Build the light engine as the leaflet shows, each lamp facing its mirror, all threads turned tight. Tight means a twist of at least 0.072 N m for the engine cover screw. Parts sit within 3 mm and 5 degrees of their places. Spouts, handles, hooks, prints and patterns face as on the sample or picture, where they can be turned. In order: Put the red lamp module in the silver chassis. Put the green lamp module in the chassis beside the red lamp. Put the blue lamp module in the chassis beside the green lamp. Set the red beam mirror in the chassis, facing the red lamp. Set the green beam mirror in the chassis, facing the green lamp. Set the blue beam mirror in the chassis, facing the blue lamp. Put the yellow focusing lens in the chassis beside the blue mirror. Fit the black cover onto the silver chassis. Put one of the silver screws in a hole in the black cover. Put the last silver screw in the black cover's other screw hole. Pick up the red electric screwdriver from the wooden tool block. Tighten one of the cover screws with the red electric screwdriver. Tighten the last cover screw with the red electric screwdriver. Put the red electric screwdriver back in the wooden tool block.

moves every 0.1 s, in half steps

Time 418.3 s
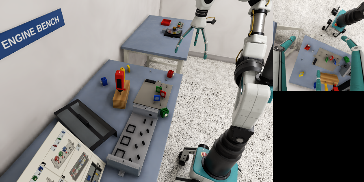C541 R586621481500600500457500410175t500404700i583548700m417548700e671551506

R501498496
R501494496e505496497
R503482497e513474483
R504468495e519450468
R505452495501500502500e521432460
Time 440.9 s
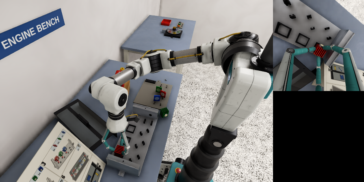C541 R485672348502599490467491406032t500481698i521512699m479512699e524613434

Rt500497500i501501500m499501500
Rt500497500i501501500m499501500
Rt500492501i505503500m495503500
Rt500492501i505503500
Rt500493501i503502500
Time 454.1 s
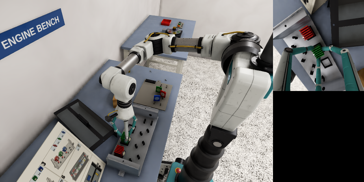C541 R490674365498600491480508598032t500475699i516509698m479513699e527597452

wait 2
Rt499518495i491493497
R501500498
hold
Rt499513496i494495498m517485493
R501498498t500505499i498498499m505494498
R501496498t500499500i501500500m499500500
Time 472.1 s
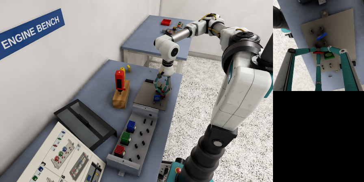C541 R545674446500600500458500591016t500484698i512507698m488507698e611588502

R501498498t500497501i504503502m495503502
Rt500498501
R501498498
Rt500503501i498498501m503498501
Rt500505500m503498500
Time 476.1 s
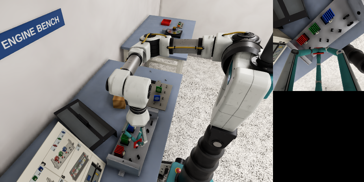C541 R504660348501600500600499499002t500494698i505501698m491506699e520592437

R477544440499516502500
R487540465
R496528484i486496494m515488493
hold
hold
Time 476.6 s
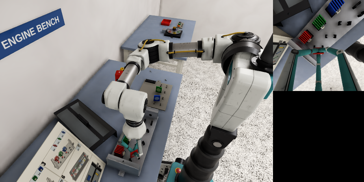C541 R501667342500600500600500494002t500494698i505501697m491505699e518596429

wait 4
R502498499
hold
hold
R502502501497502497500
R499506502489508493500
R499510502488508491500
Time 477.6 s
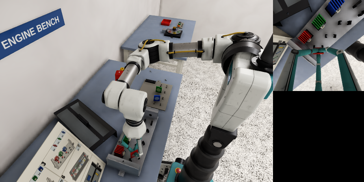C541 R501667342501600498600499493002t500494698i505501697m491505699e519597431

R499512502491506494500i486497495m515488493
R502512499
R502512499
R502514499
R501514498
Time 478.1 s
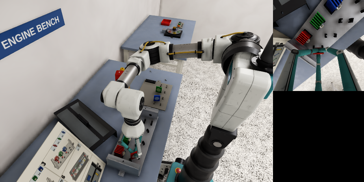C541 R501670342504600494599495490002t500494698i505502698m491505699e520600433

R501514498
R501512496
R501514496
R501512498
R501510498
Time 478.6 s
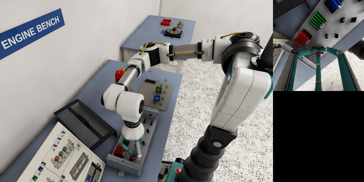C541 R501673342504600494599495490002t500494698i505502697m491505699e520602433

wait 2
R501500498t500509497i488498495m513489494
R501498498t500504499i495499498m506496498
Rt500499500i501500500m499500500
Rt500499500i501500500m499500500
Rt500498500i501501500m499500500
Rt500498500i502502500m499501500
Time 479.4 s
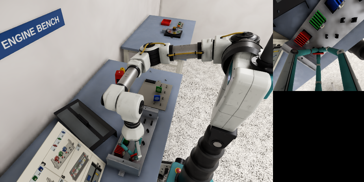C541 R501673342504600494599495490006t500492698i507502698m488506699e520602433

Rt500496500i503502500m497501500
hold
R502494499t500497500i503502501m499501500
R502472501t500497501i504503501
R504450507t500497501i504503501
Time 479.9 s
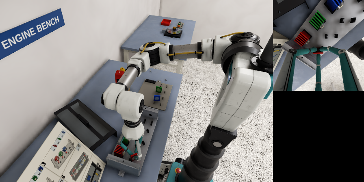C541 R501671343504600494599496490015t500486699i512506698m486508699e520602433

R516442540500494500500i503502501
R528450578500484500500
R537464608499472502500t500499500
R541476621501464502500i500501500
R543484624501458502500
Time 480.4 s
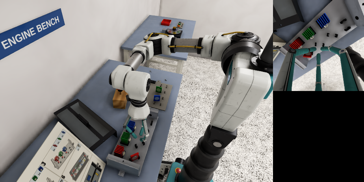C541 R508663361503600494600497506018t500484699i513508699m486508699e525596449

R543488624501454502500
R543492624501454502500
R543494622501454502500
R543496622501454502500
R541494621503454503500
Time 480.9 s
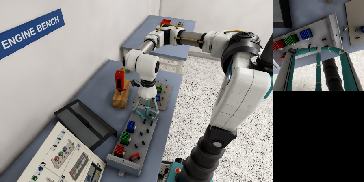C541 R517661388502600495592500539019t500484699i513508699m486508699e541593472

R541494621503452503500
R541494621503452503500e614476591
R543494622501452502500e626476586
R543494622501454502500e632476578
R543494622501454502500
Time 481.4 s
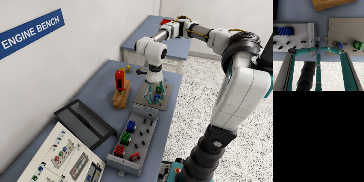C541 R525660415501600497573501568019t500484699i513508699m486508699e566589492

R541494621504454501500
R541494621504454501500
R541496621504454501500
R542498619501456502500
R541500615502460501500
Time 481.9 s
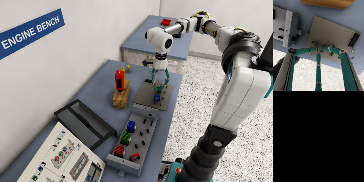C541 R534660441500600499547501588019t500484699i513508699m486508699e596585502

R536500603502470501500
R530504589502480501500
R523508568
R518510548
R512508526
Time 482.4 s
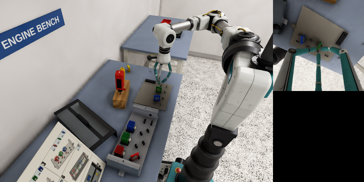C541 R540662458500600499537501593019t500484699i513508699m486508699e616584503

hold
hold
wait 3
R499496496
hold
hold
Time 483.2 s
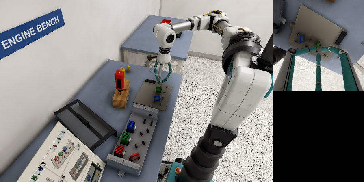C541 R540662459500600499537501593019t500484699i513508699m486508699e617584503

hold
R499516496502500501500t500498500i502501500m498501500
R499534496502498501500e502500501
R500550494e498506499
R501554496
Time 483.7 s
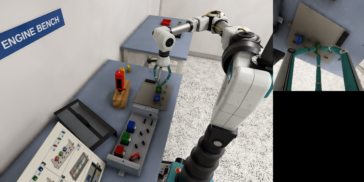C541 R540668458500600500536500593023t500482699i515509699m484509699e616584503

R501546496
R501536496
R501520496
hold
hold
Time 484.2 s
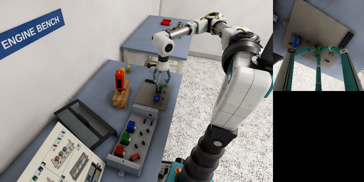C541 R540674458500600500536500593023t500482699i515509699m484509699e615586502

hold
Rt500502500i498499500m502499500
Rt500504500i496498500m504497500
hold
Rt500504500i496498500m504497500
Rt500504500i496498500m504498500
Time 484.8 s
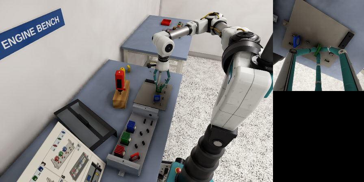C541 R540674458500600500536500593012t500487699i511507699m489506700e615586502

Rt500504500i496498500m504498500
Rt500501500i498498499m503499499
Rt500506497i493495496m508495496
Rt500511496i487491494m514491494
Rt500513495i486491494m514491494
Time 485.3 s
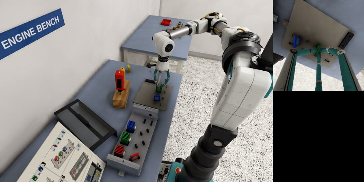C541 R540674458500600500536500593003t500490699i505504697m495504698e615586502

Rt500513495i489492495
Rm511491495
Ri490491496m510490495
hold
hold
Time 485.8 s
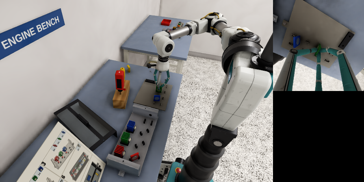C541 R540674458500600500536500593002t500490698i505504698m495504698e615586502

R499472496
R498446491500498500500
R490418468500492500500i491490495m510489495
R485410442500484500500
R474420412500478500500
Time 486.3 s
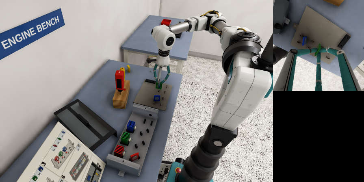C541 R538662453499600500531500595002t500490698i505504698m495504698e612584503

R467438394501472498500m509488495
R463460378501470498500e375494489
R460474373500468500500
R461488369500468500500
R461494369500468500500
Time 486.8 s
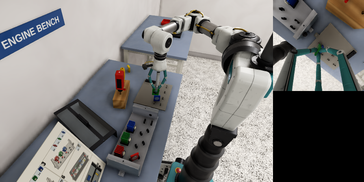C541 R530655427500600500509500600002t500490698i505504698m495503698e585583499

R461500369500468500500
R461500369498468499500i492490496m508488495
R462502367498468501500e373504426
R462502367498468501500
R461502369499468502500
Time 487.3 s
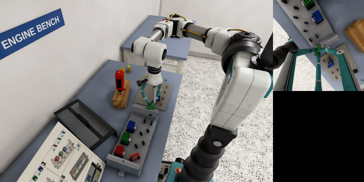C541 R521655400500600500485500599002t500489698i505503698m494503698e554585485

R461502369499468502500
R461504369500468500500
R463508370498468499500i493490496m508488495
R464514374498470501500
R464522380498474501500
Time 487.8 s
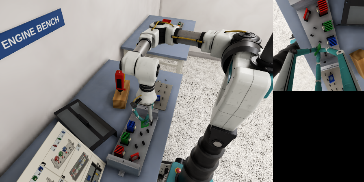C541 R512657373500600500463500593002t500489698i505503698m494503698e532587462

R470530396499482502500
R475538416499488502500
R486540446i494490496m507488495
R492538469
R497526487
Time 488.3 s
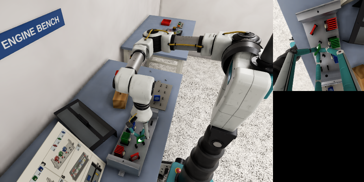C541 R508666359500600500456500590002t500489698i505503698m494502698e524591447

hold
hold
hold
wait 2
Ri495489496m506489496
R500502500502498501500
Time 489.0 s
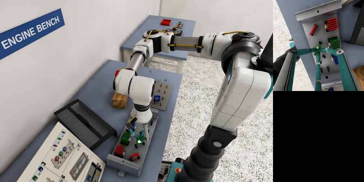C541 R508667359500600499456500590002t500489698i505503698m494502698e524592447

R499504502503496503500
R499508502
R501510498
R501512496
R501512496
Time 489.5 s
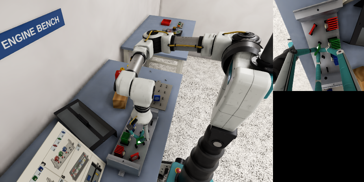C541 R507668360498600501455499589002t500489698i505502698m494502698e523592447

R501512498
R501514498
R501514498
R501514498
R501512498
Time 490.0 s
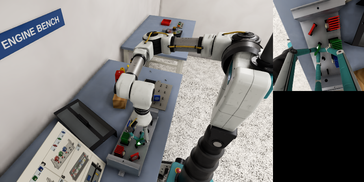C541 R507672360498600501455499589002t500489698i505502698m494502698e524594446

R501512498
hold
hold
hold
R501498496t500510497i497493498m504493498
